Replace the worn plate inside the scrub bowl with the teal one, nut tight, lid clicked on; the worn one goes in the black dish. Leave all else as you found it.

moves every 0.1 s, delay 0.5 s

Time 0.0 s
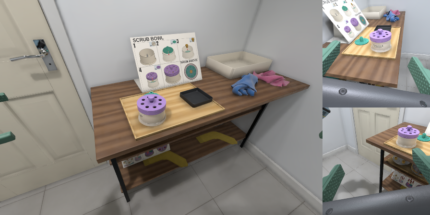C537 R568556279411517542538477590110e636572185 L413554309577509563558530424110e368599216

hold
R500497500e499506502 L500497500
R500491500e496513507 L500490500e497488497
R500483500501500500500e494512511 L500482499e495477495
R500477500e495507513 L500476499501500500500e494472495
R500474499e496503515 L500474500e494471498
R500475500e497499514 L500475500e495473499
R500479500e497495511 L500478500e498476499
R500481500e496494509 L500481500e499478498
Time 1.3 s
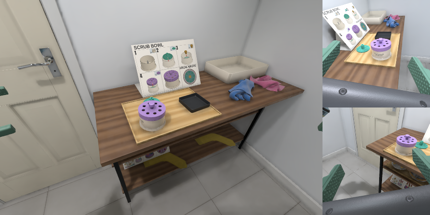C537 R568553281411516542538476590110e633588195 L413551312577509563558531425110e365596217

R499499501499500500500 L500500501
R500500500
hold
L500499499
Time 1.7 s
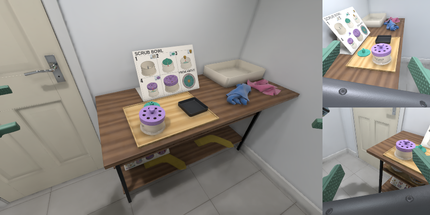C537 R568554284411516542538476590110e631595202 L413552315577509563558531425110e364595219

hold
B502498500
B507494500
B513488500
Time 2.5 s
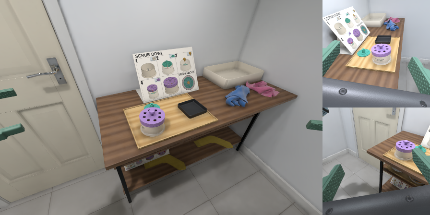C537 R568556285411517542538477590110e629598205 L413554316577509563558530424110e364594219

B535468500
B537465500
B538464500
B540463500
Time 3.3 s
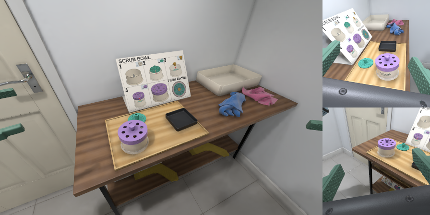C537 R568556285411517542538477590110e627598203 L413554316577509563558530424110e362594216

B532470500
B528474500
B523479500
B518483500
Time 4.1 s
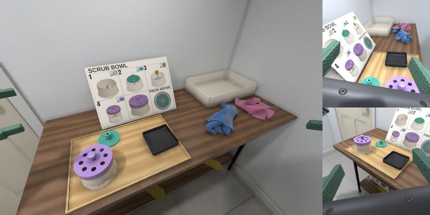C537 R568556285411517542538478590110e628598203 L413554315577509563558530424110e363594217

hold
hold
hold
hold
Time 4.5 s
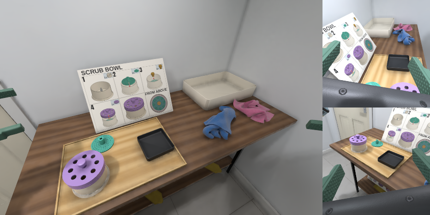C537 R568556285411517542538477590110e629598204 L413554316577509563558530424110e364594218

hold
R493508507498500501497 L499503501498498500497
R486517516496501502493 L499507502496496500493
R479525524494501502500 L499510504495494501500
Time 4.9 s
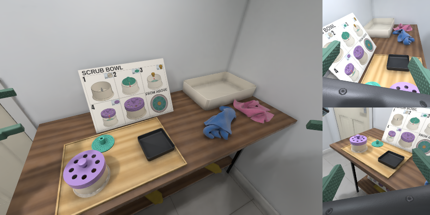C537 R568556285411517542538477590110e629598205 L413554316577509563558530424110e364594219

R473530527493502503495 L498511504494493501495
R467532529492502503500 L498512504494492500500
R463530527492502504495 L498513504493491500494
R461527523492502503500 L498514505492490501500
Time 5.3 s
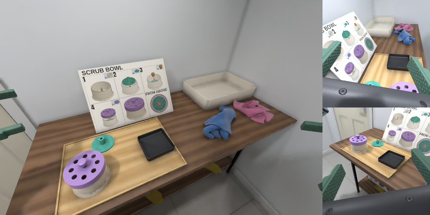C537 R566558287411517542538480590103e629598205 L413555316576510564560529425103e364594218

R461524519493502502495e503493534 L497514505492490501493
R459521515495501499500e492509538 L497515505492490501500
R455518513496501496500e480523542 L497517505491490500500
R451515510497500494496e473525545 L497517505491489500494
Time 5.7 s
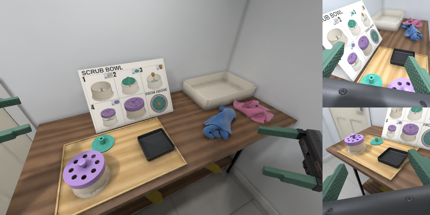C537 R553571299411517541540491591093e632594211 L412560318569516571567523430092e362592215

R447514507497500493500e466527547 L496519505490488501500
R445511504497500493495 L496519505490488501493
R444507501497500493500 L496519505489488501500
R444505499497500493495 L497518504490488501493
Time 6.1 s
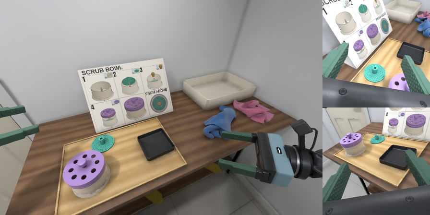C537 R536581307411520541542500591088e633592225 L411566320557527578577516438085e359586211

R444504497497501493500 L497518504490487501500
R444504497497500492495 L496519504490488500494
R444504497498500492500 L496517504490489500500
R444504497498500493495 L497516504491489501495
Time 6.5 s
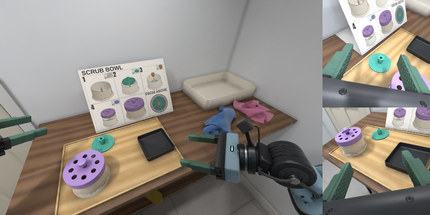C537 R513587310413530540542500591079e619604245 L410575322543539581586508450072e357580211

R445504496497500493500 L498514503492490501500
R446505496497500493496 L498513502493491500496
R445505497497500493500 L497513502493492500500
R446505497497500493495 L498511502494493501497
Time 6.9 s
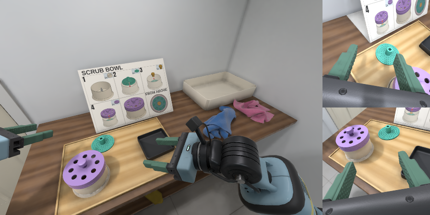C537 R489590310417541538542500591069e595612263 L408583324528552581594503466059e356576215

R447504497497500494500 L499509502495494501500
R454504497497500495500 L499508501496495500500
R464503497498500495500 L499507500497496500500
R476502498499500497497 L499504501497497500497
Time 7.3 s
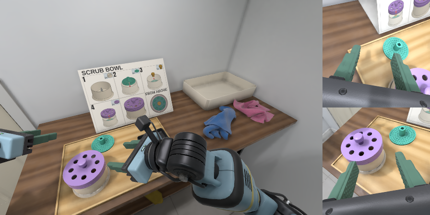C537 R465592309422551536542500591060e570612274 L407589325516561577598500479050e357580221

R486501500499500499500 L500503501498498500500
R493501500 L500502500499499500500
R497500500 L500501500
L500500500
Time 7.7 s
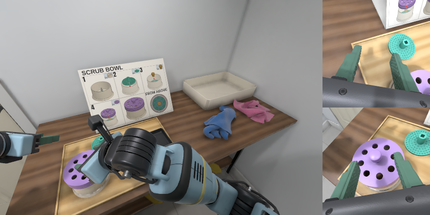C537 R444594308427560533542500591055e548606278 L407593326509567574599500488047e360583226

hold
hold
R498508503500500499497
R495516506500500499493
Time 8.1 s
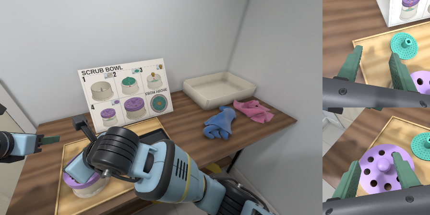C537 R438594308428562533542500591052e541603279 L406594326507568573600500490044e361584228

R493520507
R494519506500500501497
R495516504
R497512502
R498507501
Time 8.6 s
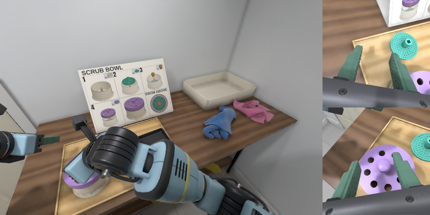C537 R438595308429562533542500591051e540603279 L406594326507568573600500490044e361584228

hold
hold
R500499500500500500460
R500499500500500500460
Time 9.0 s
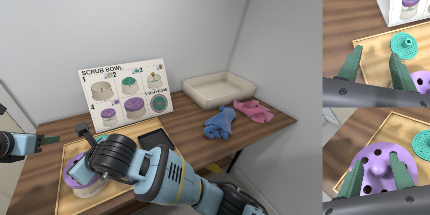C537 R435603311428562533542500591042e541605277 L406594326507568573600500490044e361584228

R500500500500500500460
hold
hold
R499500499
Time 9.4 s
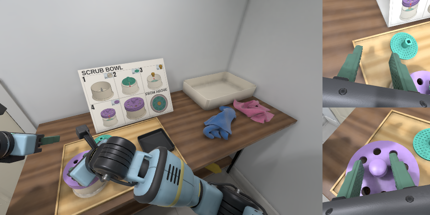C537 R435605311428562533542500591042e541606277 L406594326507568573600500490044e361584228

R499499499
R499496499
R499494498
R500495498
R501498500
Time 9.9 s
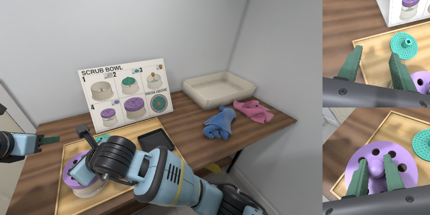C537 R435605311428561533542500591024e541606277 L406594326507568573600500490044e361584228

hold
R500500501
R500498501
R503488502
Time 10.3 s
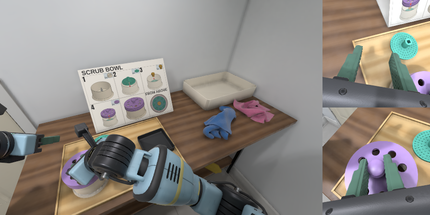C537 R435603311428562533542500591024e540605277 L406594326507568573600500490044e361584228

R509479504 L501500500499502502500
R523481511 L506502497497513514500
R537489518 L511504494494525526500
R546497523 L514505493493532531500
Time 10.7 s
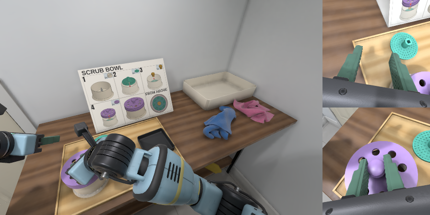C537 R435603311428562533542500591024e540605277 L406594326507568573600500490044e361584228

R548501523 L514505493492535531500
R547503523 L513505493492536529500
R547503523 L513504493492537527500
R548503523 L513504493492538526500
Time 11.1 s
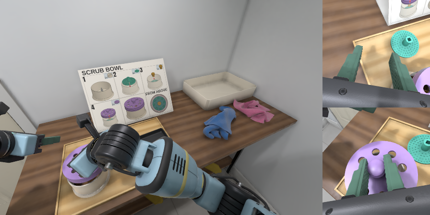C537 R439596313428562533542500591024e543603280 L407594326507570571598508483044e361583229

R548503524 L513504492492539525500
R548503524 L513505492492540524500
R547503523500500499500 L513505493492540522500
R547503523e530497494 L513504493492541520500
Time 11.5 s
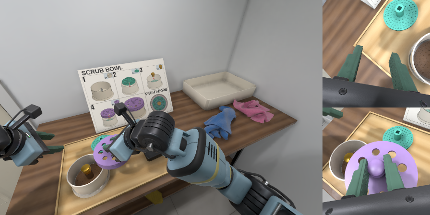C537 R460596322428561533542500591024e560604282 L413596322505580560565542437044e361579236

R547503524 L514504492491542519500
R548503524 L513504492491542518500
R548503524 L513504493491543516500
R548503523 L514504493491544514500
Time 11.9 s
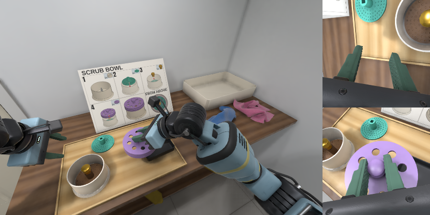C537 R481597332428561533542500591024e576603280 L419598319505588547502547412044e363577244

R547503523 L513504493491544512500
R545502522 L513504492491544511500e507489515
R541502521 L513504492491545509500e506486514
R533502517 L513503492491545507500e506484514
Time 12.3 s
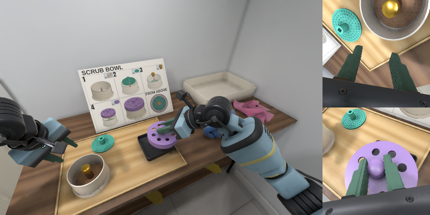C537 R501598342429562533542500591024e590601277 L424600316503594533439528426044e367575252

R525502512 L513503492490545506500e507484514
R516500507 L512503493491543504500e508482514
R510500505 L511503494492539503500e507488512
L506502496495524501500
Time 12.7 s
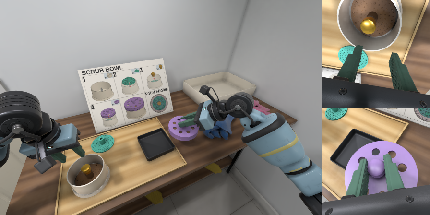C537 R522599351429562533542500591024e599598275 L430602312502598519403506478044e370572258

hold
L500500499
hold
L500502500500501500495
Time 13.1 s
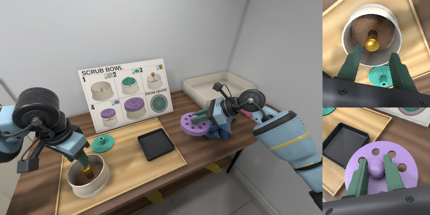C537 R533600356429562533542500591024e603596274 L436603309501600505409499542044e373565264

L499511502500506500500
L499521503500512500497
L499524502500513500500
L500519501500511500464
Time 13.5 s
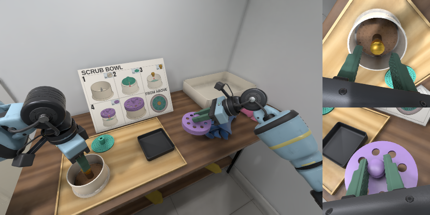C537 R535599357429562533542500591024e603595274 L437604308500600500420500560044e375564266

L500511500500507500500
hold
hold
L500506500
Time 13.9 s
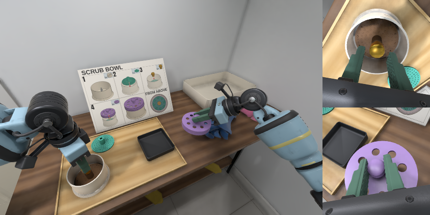C537 R534599357429562533542500591024e603595274 L437608309500600500426500567036e374566265

L500508500
L500510500500496500500
L500511500500477500500
L500512500499456500500
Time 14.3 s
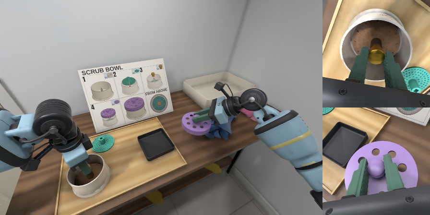C537 R534599357429562533542500591024e603595274 L437612309500600500434500575025e374567265

L500511500499445500500
L500511500499442500500
L500511500499443500500
L500510500500443500500
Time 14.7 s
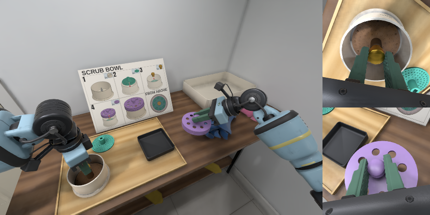C537 R534599357429562533542500591024e603595274 L437612309500600501430500571025e374568265

L500510500500443500500e500506498
L500509500500442499500
L500508500500442499500
L500507500499443500500
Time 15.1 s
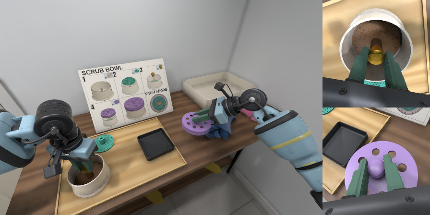C537 R534599357429562533542500591024e603595274 L437613309500600500400500501025e375570265

L500507500499443500500
L500507500500443499500
L500507500500443499500
L500507500500442500500
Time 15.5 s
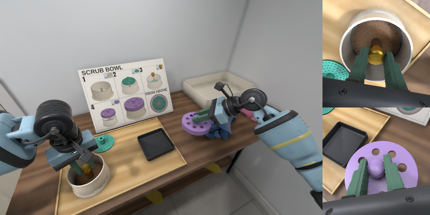C537 R534599357429562533542500591024e603595274 L437613309500600501432501426025e375571265

L500507499500442500500
L499507499500443500500
L500507499500443500500
L500507500500443500500e502506498
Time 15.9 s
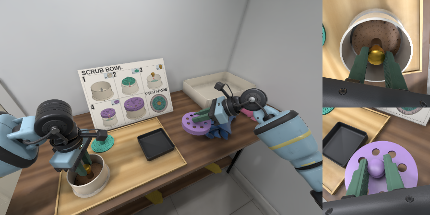C537 R534599357429562533542500591024e603595274 L437613309500600500508500400025e376574265

L500507499499443500500
L500507499499442500500
L500507499500444500500e500504499
L500507499500445500500e498499499
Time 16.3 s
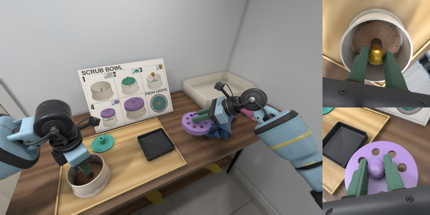C537 R534599357429562533542500591024e603595274 L437613309500600501580500439025e377577264

L500507499499444499500e499502498
L500507499499443499500
L500507499500444500500e501504499
L500507499500445500500e498498499
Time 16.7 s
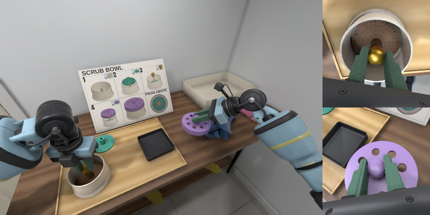C537 R534600357429562533542500591024e603595274 L437613309500600500598500518025e378579264

L500507499500444499500e499501498
L500507500499445499500e501507498
L500507500499462500500
L500507500499484500500
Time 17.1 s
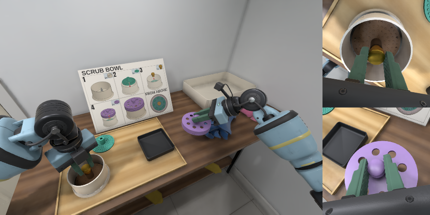C537 R534600357429562533542500591024e603595274 L437613309500600500555500584025e378579264

hold
hold
L500501501500500500500
hold
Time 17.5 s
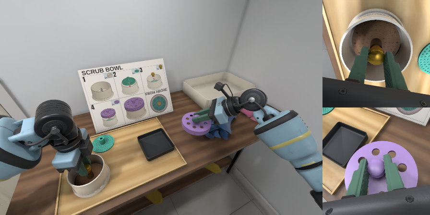C537 R534599357429562533542500591024e603595274 L437613309500600500480500598025e378579264

hold
hold
L500500500500500500500
hold
hold
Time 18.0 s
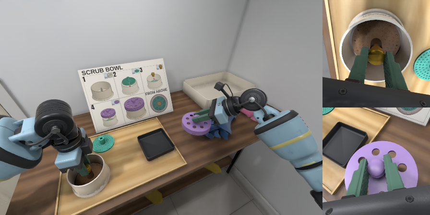C537 R534599357429562533542500591024e603595274 L437613309500600500474500597025e378579264

hold
L500503500500522500511e492480501
L500506499499546500500e487465502
L500505499499557500500e491474501
L500501500500560500500e496488500
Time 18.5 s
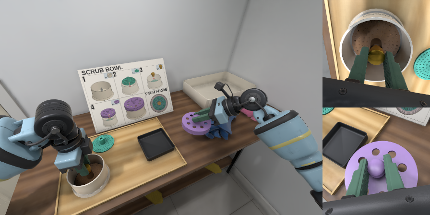C537 R534599357429562533542500591024e603595274 L437613309500600500474500597025e378579264

L500500500500560500500
L499500500500560500500
L499500500500560500500
L500500500500560500500
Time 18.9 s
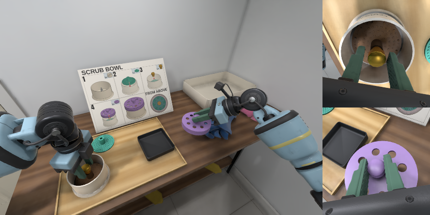C537 R534599357429562533542500591024e603595274 L437614309500600500517500598036e376572265

L501500500499561500500
L500500500499561500500e499493501
L500500500500560500500
L500500500500560500500
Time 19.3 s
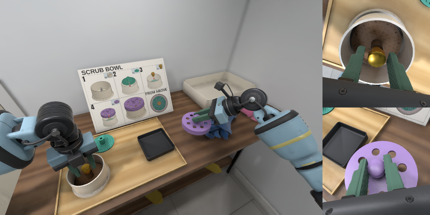C537 R534599357429562533542500591024e603595274 L437614309500600500587500549036e375568265

L500499500500560500500
L500499500500560500500
L500500500499560500500
L500500500499561500500e499494500
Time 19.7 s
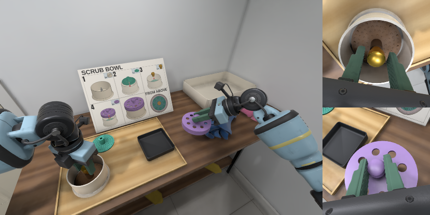C537 R534599357429562533542500591024e603595274 L437614309500600500593500462036e374567265

L500500500500561500500
L500500500500560500500
L500501500499560500500
L500500500499560500500
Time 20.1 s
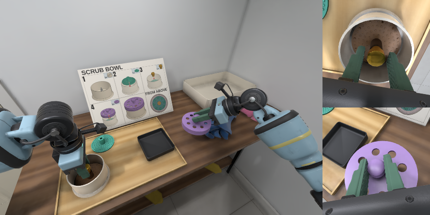C537 R534599357429562533542500591024e603595274 L437614309500600500529500404036e374565265

L500500500500560500500
L500499500500560500500e498493500
L500499500500561500500
L500499500500555500464
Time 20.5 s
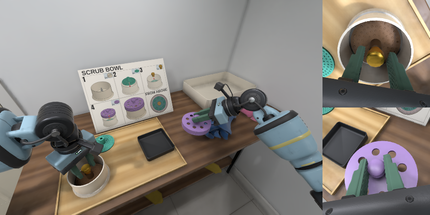C537 R534600357429562533542500591024e603595274 L437614309500600500443500418036e374564265

L500500500499516500500
L500500500500469500500
L500500500500445500500
L500500500500440500500
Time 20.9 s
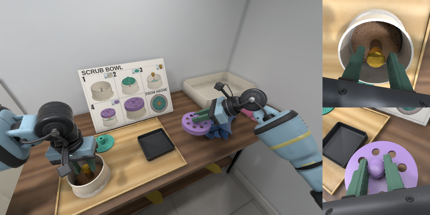C537 R534599357429562533542500591024e603595274 L437614309500600500400500493036e374562265

L500500500500440500500e500500500
L499500500500439500500
L499500500500439500500
L499500500501440500500
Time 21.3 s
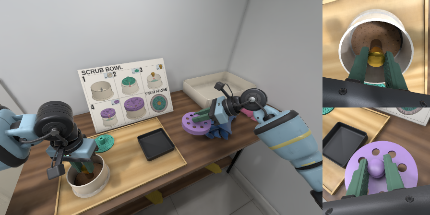C537 R534599357429562533542500591024e603595274 L437614309500600500400500494025e374562265

R500500500 L500500499501440500500
L500500499500440500500e501503500
L500500499500439500500
L501500500501439500500
